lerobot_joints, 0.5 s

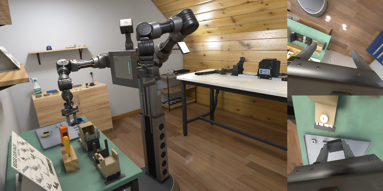R joints 92 18 -116 94 -65 0 -118, 523 -153 996, 0 0 -100, 97 24 0, 41. L joints -4 124 9 119 -75 31 127, 353 513 1281, 0 0 -100, 0 100 0, 110. Torso joints 896. Base. Camera 995 1217 1527, -63 -73 -27, -74 67 -9
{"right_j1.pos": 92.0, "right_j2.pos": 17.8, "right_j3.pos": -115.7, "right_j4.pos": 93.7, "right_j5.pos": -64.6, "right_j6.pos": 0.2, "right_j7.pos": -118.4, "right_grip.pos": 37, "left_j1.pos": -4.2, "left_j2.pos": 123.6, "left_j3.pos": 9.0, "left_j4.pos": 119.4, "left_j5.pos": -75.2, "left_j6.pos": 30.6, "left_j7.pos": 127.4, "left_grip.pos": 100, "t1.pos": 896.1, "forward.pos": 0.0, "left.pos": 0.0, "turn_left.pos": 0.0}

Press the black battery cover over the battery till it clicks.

{"right_j1.pos": 101.1, "right_j2.pos": 8.5, "right_j3.pos": -111.9, "right_j4.pos": 103.1, "right_j5.pos": -67.6, "right_j6.pos": 6.4, "right_j7.pos": -132.9, "right_grip.pos": 27, "left_j1.pos": -4.0, "left_j2.pos": 123.7, "left_j3.pos": 9.0, "left_j4.pos": 119.1, "left_j5.pos": -75.3, "left_j6.pos": 30.9, "left_j7.pos": 127.2, "left_grip.pos": 100, "t1.pos": 894.3, "forward.pos": 0.0, "left.pos": 0.0, "turn_left.pos": 0.0}
